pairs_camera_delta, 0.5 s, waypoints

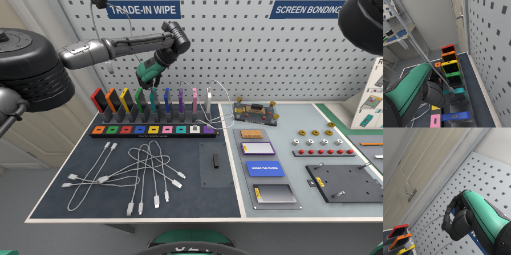R -230 -297 328, -43 27 86, -61 -79 -5, 0, tips 18 38 107, 19 51 108, 6 45 63, -10 43 56, -22 42 51. L -164 -171 563, -10 41 91, 97 -17 18, 11, tips 15 -29 124, 15 -67 125, 7 -44 74, -10 -41 65, -22 -40 59. Base. Head 0 43. Camera 488, 0 -67 -74

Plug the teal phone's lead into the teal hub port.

R: position x=+0 y=+1 z=+0 thumb thumb_x=+0 thumb_y=+7 thumb_z=-4 index index_x=+1 index_y=-6 index_z=-4 middle middle_x=+0 middle_y=+0 middle_z=+0 ring ring_x=+0 ring_y=+0 ring_z=+0 little little_x=+0 little_y=+0 little_z=+0 | L: position x=+0 y=+19 z=-17 rotation rx=-0.8 ry=+6.5 rz=+6.4 grip=+6 thumb thumb_x=+0 thumb_y=+6 thumb_z=+0 index index_x=+0 index_y=-3 index_z=+0 middle middle_x=+0 middle_y=+0 middle_z=+0 ring ring_x=+0 ring_y=+0 ring_z=+1 little little_x=+1 little_y=+1 little_z=+1 | base forward=+0 left=+0 turn_left=+0.0
